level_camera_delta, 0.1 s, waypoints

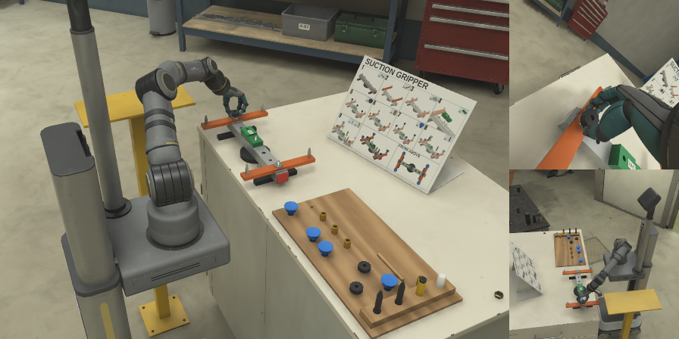R -65 904 1631, 0 100 1, 88 0 48, 23, tips 7 22 104, 22 56 105, 5 59 105. Base. Camera 1885, 0 57 82, 100 -1 0

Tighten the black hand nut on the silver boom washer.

R501500500499501500509t500494500i500506500m500505500 B501500500
